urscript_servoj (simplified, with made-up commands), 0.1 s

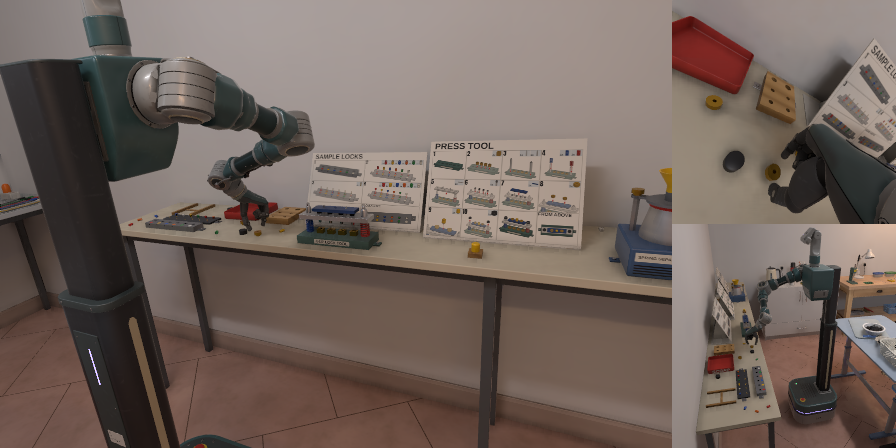R joints 71 8 -108 87 -145 82 -66, 526 80 40, 0 0 -100, 94 -33 0, 24, tips 15 19 124, 15 73 125, 6 43 74, -10 40 66, -21 39 60. Torso joints 773. Base. Camera -548 -750 457, 85 42 -31, 42 -91 -8
servoj([1.2361, 0.1347, -1.8932, 1.5147, -2.5365, 1.4353, -1.1439])
rq_move(191)
set_thumb([0.015, 0.019, 0.124])
set_index([0.015, 0.073, 0.125])
set_middle([0.006, 0.043, 0.074])
set_ring([-0.010, 0.040, 0.066])
set_little([-0.021, 0.039, 0.060])
set_torso([0.773])
set_base([0.000, 0.000, 0.0000])

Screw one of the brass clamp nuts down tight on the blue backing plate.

servoj([1.2250, 0.1431, -1.9161, 1.5044, -2.5621, 1.3814, -1.1681])
rq_move(204)
set_thumb([0.015, 0.023, 0.124])
set_index([0.015, 0.070, 0.125])
set_ring([-0.010, 0.041, 0.066])
